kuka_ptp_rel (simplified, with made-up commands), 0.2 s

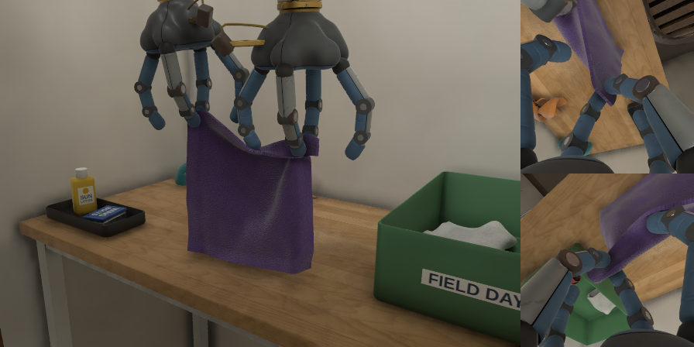R joints 10 -23 -11 120 -5 -93 -6, 385 -207 225, 7 0 -100, 99 11 7, 4, tips 0 -8 178, 75 0 179, -3 15 179, -75 0 179. L joints -52 -12 11 115 4 -97 55, 386 -12 254, 7 -11 -99, -97 -24 -4, 2, tips 0 9 178, 70 0 179, -1 -13 179, -70 0 179. Torso joints 746. Base. Camera -181 -481 339, 83 50 -25, 52 -86 0

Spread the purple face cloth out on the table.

R: GRIP(0.0)
L: GRIP(0.0)
